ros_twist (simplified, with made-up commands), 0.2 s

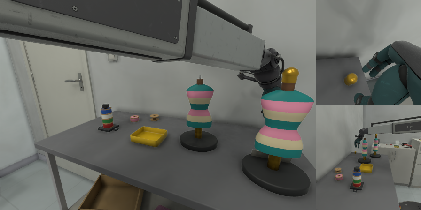R 773 -429 900, 0 1 -100, 70 -72 -1, 40, tips 15 20 122, 24 75 123, 6 75 123, -9 31 78, -18 32 70. Base. Camera 97 -268 1094, 87 43 -25, 43 -90 -4

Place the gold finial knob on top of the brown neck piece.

twist: {linear: {x: 0.045, y: -0.089, z: -0.093}, angular: {x: -0.01, y: 0.01, z: -0.56}}
gripper: {position: 0.040}
thumb: {thumb_x: 0.000, thumb_y: 0.000, thumb_z: 0.000}
index: {index_x: 0.000, index_y: 0.000, index_z: 0.000}
middle: {middle_x: 0.000, middle_y: 0.000, middle_z: 0.000}
ring: {ring_x: 0.000, ring_y: 0.000, ring_z: 0.000}
little: {little_x: 0.000, little_y: 0.000, little_z: 0.000}
cmd_vel: {linear: {x: 0.000, y: 0.000}, angular: {z: 0.00}}
